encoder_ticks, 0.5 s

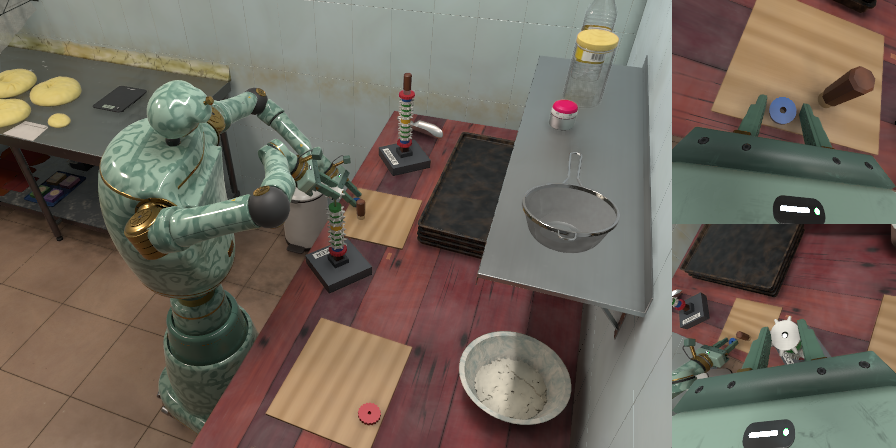R joints 116 8 -99 115 85 -95 -47, 466 66 1125, 71 20 -68, 21 -98 -7, 37. L joints 54 73 -85 101 29 -26 -113, 506 388 834, 68 -15 -72, -20 -98 1, 47. Torso joints 346. Base. Camera 614 -1205 2120, -9 75 -66, 100 8 -4
3366,2140,921,3356,3019,967,1511,37,2660,2873,1079,3200,2381,1757,761,47,346,0,0,2048

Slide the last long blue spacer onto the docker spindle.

3354,2140,909,3365,2999,968,1524,34,2650,2867,1083,3191,2366,1763,769,47,346,0,0,2048
